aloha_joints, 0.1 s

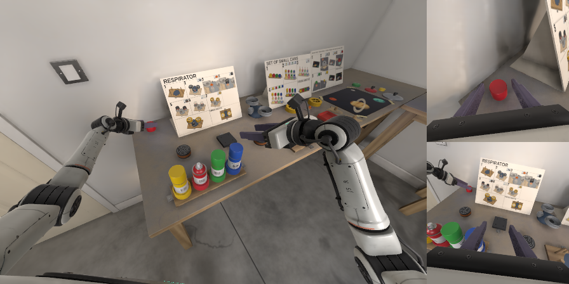R joints 29 21 -18 117 -138 78 -3, 565 -89 189, 63 52 -57, 64 -77 0, 64. L joints 42 30 -9 51 -126 43 -32, 746 433 46, 81 -13 -57, -15 -99 1, 78. Torso joints 380. Base. Head 6 45. Camera 151 8 532, 71 7 -71, 10 -99 0
[0.726, 0.525, -0.160, 0.887, -2.192, 0.744, -0.554, 0.61, 0.511, 0.371, -0.320, 2.036, -2.410, 1.368, -0.052, 0.50, 0.380, 0.000, 0.000, 0.000, 0.102, 0.782]

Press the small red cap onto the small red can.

[0.771, 0.493, -0.169, 0.770, -2.155, 0.697, -0.639, 0.36, 0.511, 0.371, -0.320, 2.036, -2.409, 1.367, -0.052, 0.50, 0.380, 0.000, 0.000, 0.000, 0.101, 0.782]
